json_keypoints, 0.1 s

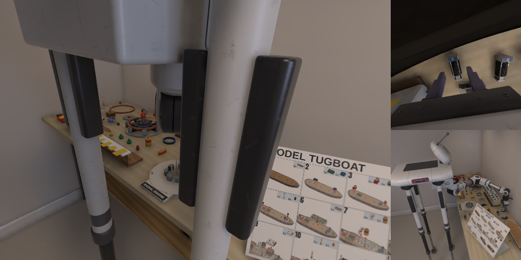R 812 -19 55, -1 -1 -100, -13 -99 1, 50. Base. Camera -39 -220 501, 75 52 -41, 60 -80 8
{"arm": {"points": [813.1, -17.3, 174.9, 816.9, 16.1, 54.5, 807.9, -53.2, 55.3]}, "base": [0.0, 0.0, 0.000]}

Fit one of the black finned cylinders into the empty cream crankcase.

{"arm": {"points": [814.8, -16.6, 148.1, 818.6, 16.8, 27.7, 809.6, -52.5, 28.5]}, "base": [0.0, 0.1, 0.000]}
